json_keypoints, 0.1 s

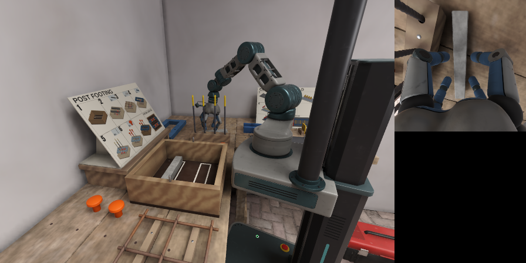R 470 -308 66, 11 8 -99, -14 -99 -10, 69, tips 0 -44 157, 44 0 157, 0 44 157, -45 0 157. Base. Camera 3 673 470, 46 -81 -37, -87 -48 -3
{"arm": {"points": [456.4, -318.1, 184.4, 475.9, -264.4, 69.9, 463.9, -352.2, 61.3], "thumb": [0.0, -44.2, 157.5], "index": [44.0, 0.0, 157.4], "middle": [0.0, 43.8, 157.3], "ring": [-45.0, 0.0, 157.1]}, "base": [0.0, 0.0, 0.000]}

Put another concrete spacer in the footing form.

{"arm": {"points": [455.9, -318.0, 156.3, 475.0, -268.7, 41.3, 464.1, -348.0, 33.6], "thumb": [0.0, -39.3, 157.5], "index": [39.1, 0.0, 157.4], "middle": [0.0, 39.0, 157.3], "ring": [-41.1, 0.0, 157.1]}, "base": [0.1, 0.0, 0.000]}
